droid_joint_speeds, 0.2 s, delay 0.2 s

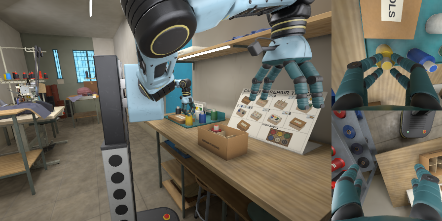R joints 30 114 -12 110 -63 101 104, 335 -441 296, 0 0 -100, 0 100 0, 112, tips 19 -66 131, 19 66 131, -19 66 131, -19 -66 131. L joints 84 85 -89 132 -100 83 63, 377 309 95, 12 3 -99, 96 25 12, 16, tips 19 16 131, 19 -16 131, -19 -16 131, -19 16 131. Torso joints 672. Base. Camera -2 -739 354, 19 96 -20, 98 -20 -5

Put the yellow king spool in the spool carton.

[0.00, 0.00, 0.00, 0.00, 0.00, 0.00, 0.00, 0.00, 0.000, 0.000, 0.000, 0.000, 0.000, 0.000, 0.000, 0.000, 0.000, 0.000, 0.000, 0.000, 0.00, 0.00, 0.00, 0.00, 0.00, 0.00, 0.00, 0.94, 0.000, -0.025, 0.000, 0.000, 0.020, 0.000, 0.000, 0.025, 0.000, 0.000, -0.021, 0.000, 0.000, 0.000, 0.000, 0.00]
